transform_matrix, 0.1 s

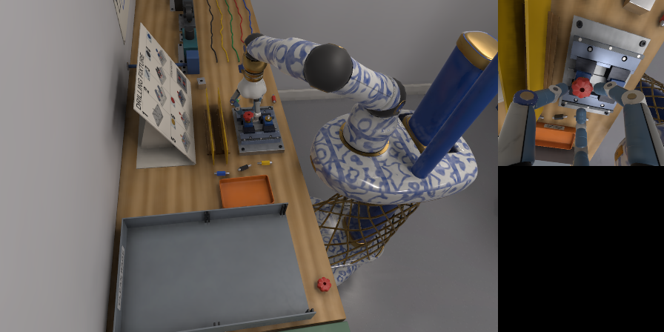R 401 -174 101, 0 0 -100, -96 29 0, 46, tips 0 -31 146, 27 15 147, -27 16 147. Base. Camera 607 651 910, -16 -59 -79, -98 17 7
matrix: -0.291 -0.957 0.003 0.401 -0.957 0.291 0.004 -0.174 -0.005 -0.002 -1.000 0.101; gripper: 0.046; thumb: 0.000 -0.031 0.146; index: 0.027 0.015 0.147; middle: -0.027 0.016 0.147
base: 0.000 0.000 0.000

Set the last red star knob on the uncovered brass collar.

matrix: -0.161 -0.987 0.003 0.402 -0.987 0.161 0.005 -0.146 -0.005 -0.002 -1.000 0.117; index: 0.027 0.015 0.146; middle: -0.027 0.016 0.146
